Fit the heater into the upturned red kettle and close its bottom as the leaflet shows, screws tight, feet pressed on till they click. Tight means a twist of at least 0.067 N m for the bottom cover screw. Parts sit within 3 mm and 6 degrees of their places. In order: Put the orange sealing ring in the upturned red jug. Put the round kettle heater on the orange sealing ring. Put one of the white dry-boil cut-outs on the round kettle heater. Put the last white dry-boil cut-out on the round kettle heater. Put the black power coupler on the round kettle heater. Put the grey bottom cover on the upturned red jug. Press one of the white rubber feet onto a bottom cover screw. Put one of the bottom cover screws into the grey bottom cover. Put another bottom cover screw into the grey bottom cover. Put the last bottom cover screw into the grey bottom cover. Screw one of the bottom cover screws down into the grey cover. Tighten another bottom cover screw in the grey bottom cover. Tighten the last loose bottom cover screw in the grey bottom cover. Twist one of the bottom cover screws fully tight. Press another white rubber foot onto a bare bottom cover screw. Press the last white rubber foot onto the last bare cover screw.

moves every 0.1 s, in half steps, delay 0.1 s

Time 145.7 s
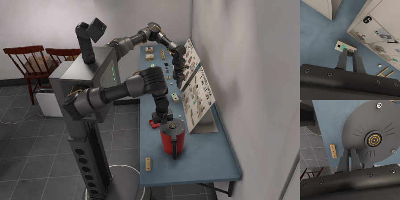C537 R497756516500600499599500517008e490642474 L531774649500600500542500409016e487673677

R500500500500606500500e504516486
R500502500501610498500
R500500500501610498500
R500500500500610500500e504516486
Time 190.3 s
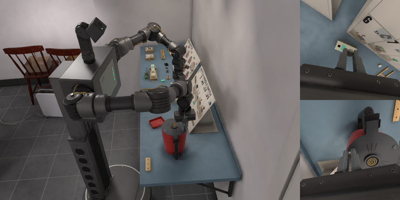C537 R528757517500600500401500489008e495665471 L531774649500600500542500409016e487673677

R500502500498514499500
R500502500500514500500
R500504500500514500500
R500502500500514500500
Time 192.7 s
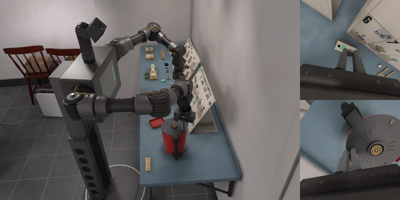C537 R528757517500600499411500545008e495670470 L531774649500600500542500409016e487672677

R500502500500514500500
R500502500500514500500
R500502500500512500500
R500502500500512500500
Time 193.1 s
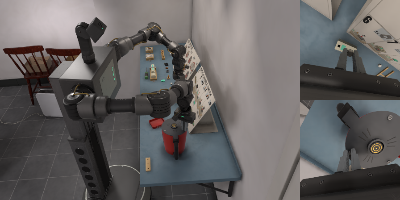C537 R528757517500600499415500553008e495670470 L531774649500600500542500409016e487672677

R500502500500514500500
R500502500500514500500
hold
hold
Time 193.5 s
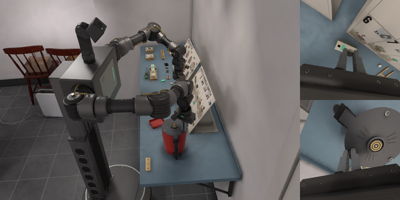C537 R528757517500600499420500560008e495671470 L531774649500600500542500409016e487672677

R500502500500502500511
hold
hold
hold
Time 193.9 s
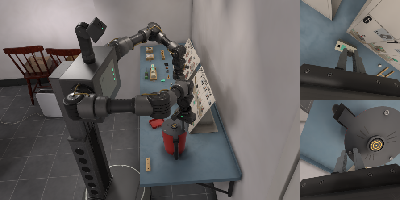C537 R528757517500600499420500561019e495671470 L531774649500600500542500409016e487672677

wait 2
R498470503e499466502
R496442507503492499500e496430499
R495448511503464499500e492412509
R491474511500432500500e492434519
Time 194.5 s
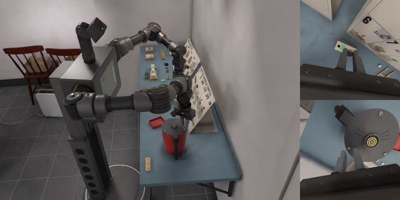C537 R527749518500600501414500552019e494659471 L531774649500600500542500409016e487673677

R491490511500414500500e495460518
R492496512500410500500e497478515
R493498514500408500500e499488516
R492500516500410500500e498486518
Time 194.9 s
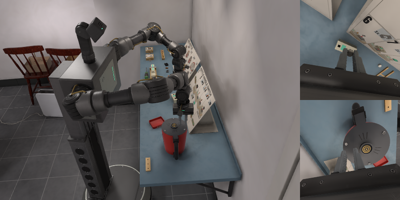C537 R525747521500600500401500488019e493653474 L531774649500600500542500409016e487672677

R490500515500410500500
R489500517500408500500
R489500517500410500500
R489500517500408500500
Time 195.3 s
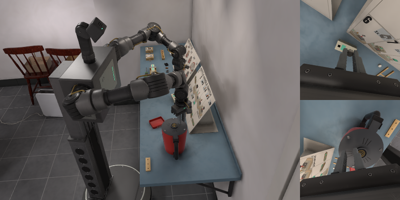C537 R523747525500600500430500429019e492649479 L531774649500600500542500409016e487672677

R490500515500408500500e493476524
R492500516500410500500e491472525
R489500517500410500500e495488518
R489500517500408500500e498498513
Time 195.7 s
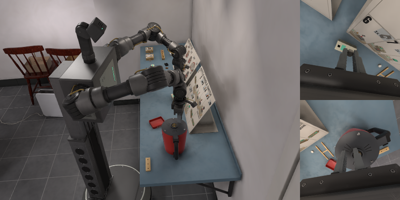C537 R522747528500600499482499402019e491645483 L531774649500600500542500409016e487672677

R490500515500408500500e501502510
R490500515500410500500e499498512
R490502515502408501500e498498513
R492500516502410501500e500504507
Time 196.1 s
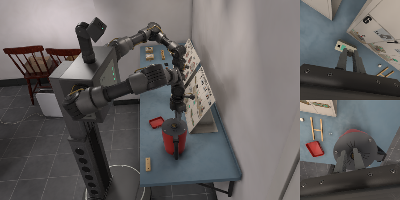C537 R519748532500600500555500417019e491645486 L531774649500600500542500409016e487672677

R489500517500410500500e499502512
R489500517500410500500e499502512
R490500515500410500500e498498513
R492500516500410500500e499502509
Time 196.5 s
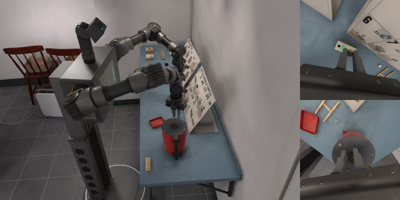C537 R517748535500600500592500461019e491645488 L531774649500600500542500409016e487673677

R492500516500408500500e499502512
R489502517500408500500e501504510
R490502515500408500500e499500509
R490504515500410500500e500506507
